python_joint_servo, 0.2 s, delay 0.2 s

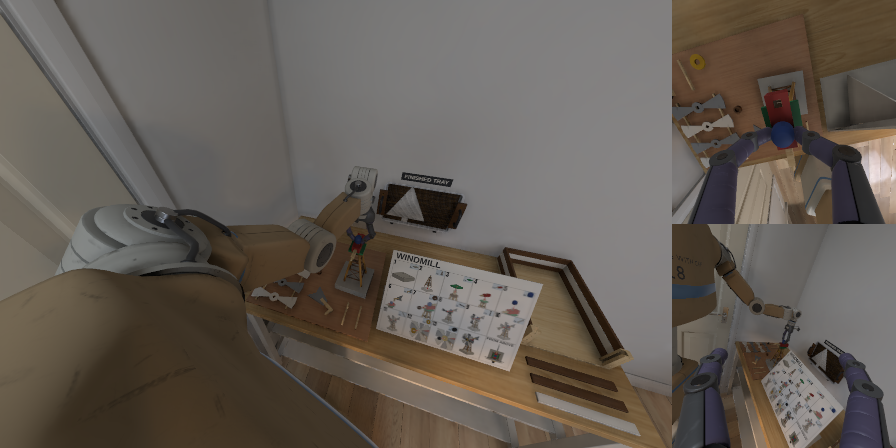R joints 41 57 -15 85 -83 53 104, 383 -261 546, 5 100 -7, 95 -3 30, 126, tips 0 -74 146, 0 74 147. L joints 46 12 7 55 18 -102 77, 502 423 261, 0 0 -100, 30 -95 0, 20, tips 0 17 146, 0 -19 146. Torso joints 696. Base. Head 48 41. Camera 73 62 814, 50 56 -66, 74 -67 0
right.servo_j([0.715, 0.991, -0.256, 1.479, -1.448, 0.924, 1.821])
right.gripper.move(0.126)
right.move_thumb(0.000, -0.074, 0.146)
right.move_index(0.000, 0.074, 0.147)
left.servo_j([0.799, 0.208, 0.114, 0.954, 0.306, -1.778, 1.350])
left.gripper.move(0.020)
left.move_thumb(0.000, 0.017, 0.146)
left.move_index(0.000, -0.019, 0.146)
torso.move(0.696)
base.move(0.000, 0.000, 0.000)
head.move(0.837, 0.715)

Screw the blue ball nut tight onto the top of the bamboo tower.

left.servo_j([0.791, 0.210, 0.159, 0.970, 0.148, -1.781, 1.122])
left.gripper.move(0.004)
left.move_thumb(0.000, 0.002, 0.140)
left.move_index(0.000, 0.004, 0.136)
